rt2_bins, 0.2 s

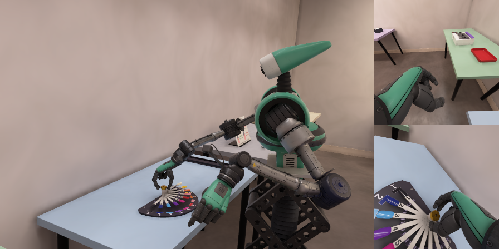R 534 59 72, 0 -1 -100, 99 13 -1, 34, tips 15 22 124, 24 71 125, 7 72 126, -10 40 64, -22 40 58. L 261 583 219, 54 1 -84, 5 -100 2, 21, tips 15 -22 124, 15 -72 125, 7 -44 74, -9 -40 66, -21 -39 60. Base. Camera 65 1428 677, 25 -95 -20, -96 -27 4

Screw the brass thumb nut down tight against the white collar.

0 128 128 128 129 129 207 163 128 128 128 128 128 128 128 128 128 128 128 130 128 128 129 128 128 128 128 128 128 198 128 128 128 128 128 128 128 128 128 128 128 128 128 128 128 128 128 128
